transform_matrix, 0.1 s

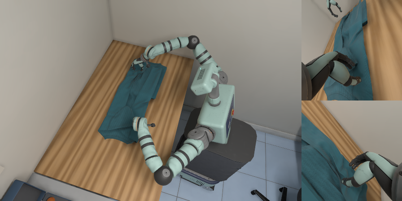R 695 -132 926, -5 -1 -100, 98 17 -5, 39, tips 13 13 104, 18 65 105, 3 65 105. L 509 258 868, -7 7 -99, -70 70 10, 35, tips 12 -16 104, 18 -63 105, 3 -63 105. Base. Camera 250 791 2061, 18 -52 -83, -91 -40 5
right matrix: -0.169 0.984 -0.054 0.695 0.986 0.169 -0.011 -0.132 -0.001 -0.055 -0.998 0.926; gripper: 0.039; thumb: 0.013 0.013 0.104; index: 0.018 0.065 0.105; middle: 0.003 0.065 0.105
left matrix: -0.707 -0.704 -0.073 0.509 -0.708 0.703 0.074 0.258 -0.001 0.104 -0.995 0.868; gripper: 0.035; thumb: 0.012 -0.016 0.104; index: 0.018 -0.063 0.105; middle: 0.003 -0.063 0.105
base: 0.000 0.000 0.000

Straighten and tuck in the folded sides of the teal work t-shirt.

right matrix: -0.169 0.984 -0.052 0.706 0.986 0.168 -0.012 -0.107 -0.003 -0.054 -0.999 0.926; gripper: 0.040; thumb: 0.013 0.012 0.105
left matrix: -0.707 -0.704 -0.074 0.509 -0.708 0.703 0.073 0.258 0.000 0.104 -0.995 0.867; middle: 0.004 -0.063 0.105
